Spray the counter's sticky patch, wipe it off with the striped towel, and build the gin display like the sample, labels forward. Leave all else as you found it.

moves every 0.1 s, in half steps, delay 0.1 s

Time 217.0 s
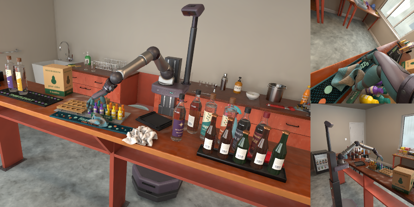C521 R418646575500600500402500482091t515493624i521597627m504601626r487602622l472601604e500560642

R501586498
R502584501
R502570501
R502542501
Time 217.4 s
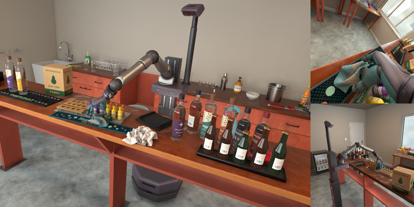C521 R418660574500600500402500482091t515493624i521597627m504601626r487602622l472601604e499567639

hold
R500506503
hold
hold
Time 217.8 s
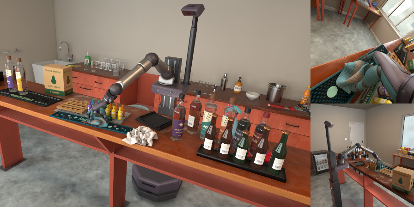C521 R419664574500600500402500481091t515493624i521597627m504601626r487602622l472601604e499569638

hold
Rt500513500i500496498m500489499r500489500l500491504
hold
Rt500511500i500495499m500488500r500489500l500491504
